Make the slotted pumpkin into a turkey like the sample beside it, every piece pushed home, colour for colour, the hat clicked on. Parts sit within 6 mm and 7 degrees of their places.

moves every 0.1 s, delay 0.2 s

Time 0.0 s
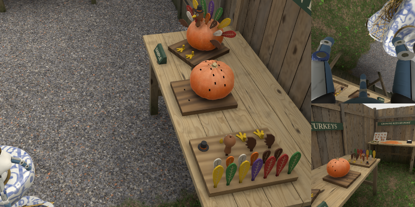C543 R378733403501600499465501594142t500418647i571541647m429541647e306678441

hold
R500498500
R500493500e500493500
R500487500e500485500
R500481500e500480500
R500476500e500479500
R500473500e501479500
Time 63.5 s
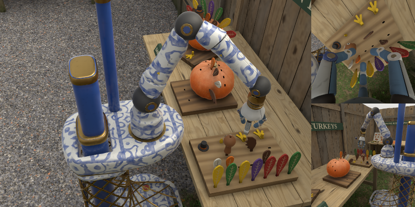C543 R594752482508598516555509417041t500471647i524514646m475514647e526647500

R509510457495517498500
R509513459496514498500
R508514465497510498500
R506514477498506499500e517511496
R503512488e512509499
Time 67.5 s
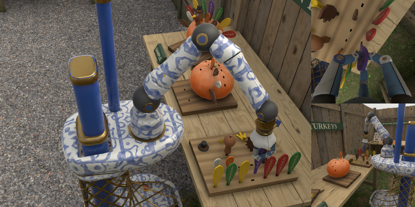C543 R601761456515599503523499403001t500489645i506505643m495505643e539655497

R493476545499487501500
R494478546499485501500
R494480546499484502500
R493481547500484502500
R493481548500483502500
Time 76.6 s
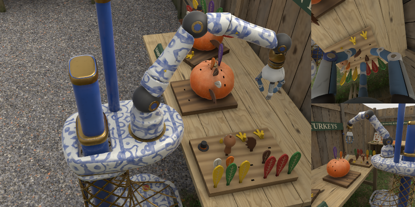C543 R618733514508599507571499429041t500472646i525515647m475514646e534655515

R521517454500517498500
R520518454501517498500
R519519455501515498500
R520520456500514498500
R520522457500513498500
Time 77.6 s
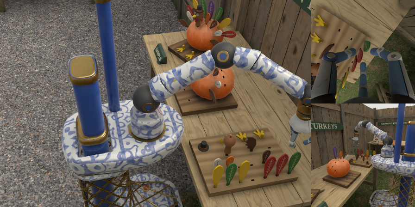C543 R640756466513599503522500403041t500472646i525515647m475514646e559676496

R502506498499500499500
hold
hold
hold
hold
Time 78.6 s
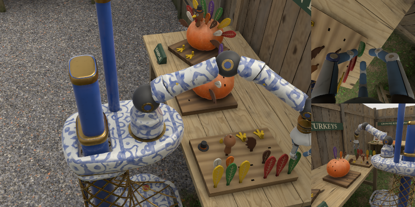C543 R642768462514599503521500402028t500479647i519511647m480511647e563681494

R501519500t500508496i489494494m511494494
R500510499t500502500i498499500m502499500
Rt500499501i497498501
Rt500509496i491493495m509494495
R500499501t500520487i477485481m523486482
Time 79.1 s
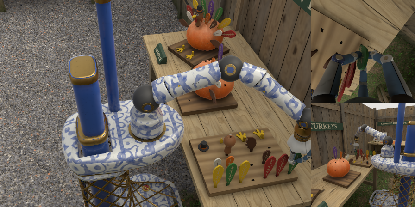C543 R643778462515599503521500402008t500487645i509506645m490506644e566687494

R500494501t500525483i473484475m528483476
R500488500t500522485i478485480m521486482
R500481499t500524485i476484478m524484479
R500476500t500525484i475483476m525483477
R500475500i474483475m526483476
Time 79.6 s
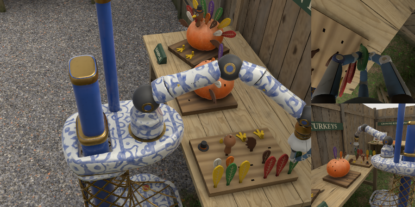C543 R643774463515599503522500402001t500489645i505505643m494505643e565686495

R500478500i474483476m526483477
R500488499
R500496500i475483476m525483477
Rt500524484i475483477m525483478
hold
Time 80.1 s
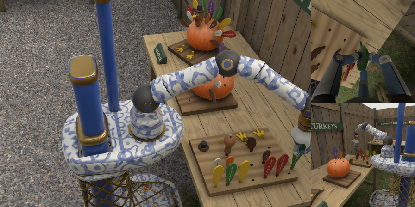C543 R643764462515599503521499402001t500489645i505505643m495505643e563681494

Rm524484478
hold
Rt500524485
Ri476483478
R499498501
R497491505m524484479
R494482511501498500500t500523485i476484478
R489476521501493501500i476484479m523484480
R485474531502489501500i477484479
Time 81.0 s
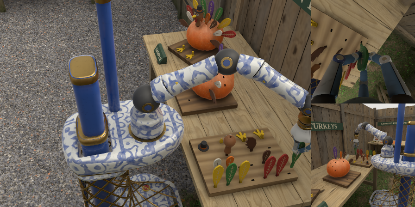C543 R642762464515599503522500402001t500489645i505505643m495506643e562680495

R481475538502486502500
R479477540503484502500
R479480540503483502500t500522486
R480482539503482501500e481482512
R481484537504482501500e483484510
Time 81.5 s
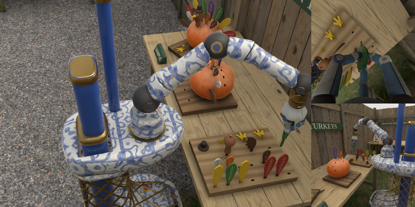C543 R632749483511599510545504411001t500489645i505505643m495505643e552667502

R481485536504483501500i477484480e484486506
R482486535504483500500e484487504
R482486535504482500500
R483487534504482500500
R483488534505483500500m522485481
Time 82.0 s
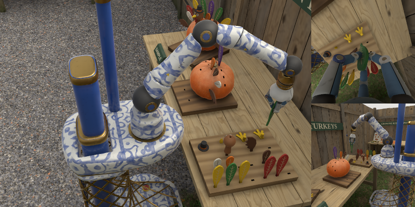C543 R622740503507598519572509431001t500489645i505505643m495505643e542658507

R483489534505483499500
R482490534505483498500
R483489535506483498500
R483490535506483498500
R482491535505483498500
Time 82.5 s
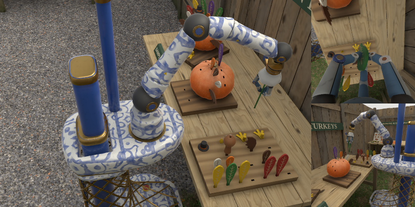C543 R612734523501596528591511459001t500489645i505505643m495506643e534652508

R481490537505483498500
R481491538506484497500
R480491539507484497500
R479492541506484496500
R479493544506484496500
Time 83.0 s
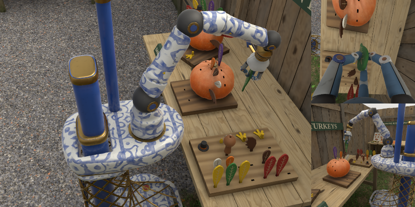C543 R602729541496593536599509488001t500489645i505505643m495506643e527649509

R478495546506485496500
R478498544506487497500
R481502539504491498500
R485505532503495498500
R491506521502498499500e497501509
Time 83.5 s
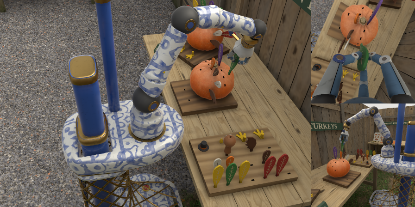C543 R589726568491589545598501519001t500489645i505505643m495506643e523647511

R495506511
R498505505
R499503501
hold
R500500500
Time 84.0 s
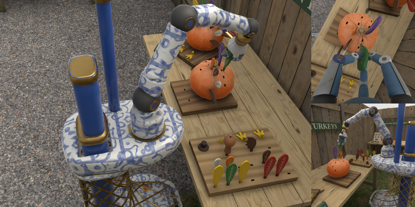C543 R586729576490588546598499522001t500489645i505505643m495506643e522648515

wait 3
R500501504
R499502507
R499502508500499500500
R499502508
R499503506
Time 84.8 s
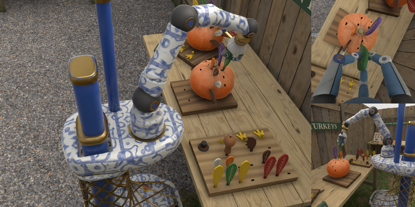C543 R585730578490588546598499522001t500489645i505505643m495506643e522648516

R499505504
R499506502
R500506502
R500505501
R500504501
